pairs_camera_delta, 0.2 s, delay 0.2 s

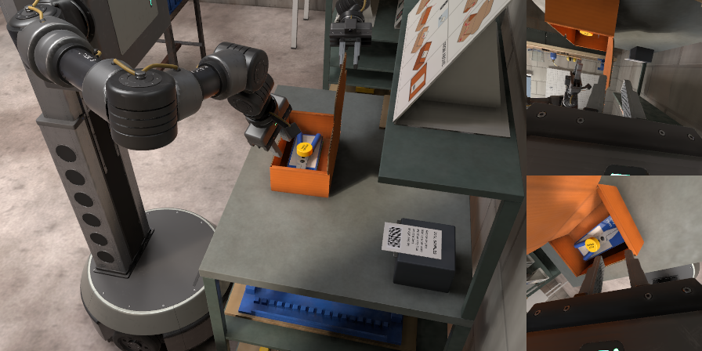R 41 -70 1194, 31 45 84, -48 84 -27, 33. L 225 -295 1396, -12 89 -44, 98 4 -19, 24. Base. Camera 1725, -4 -74 -67

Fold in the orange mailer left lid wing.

R: position x=+13 y=+2 z=-71 rotation rx=+29.0 ry=+0.1 rz=+27.7 grip=+1 | L: position x=+19 y=+39 z=-33 rotation rx=-2.4 ry=-5.3 rz=-0.8 | base forward=+0 left=+0 turn_left=+0.0
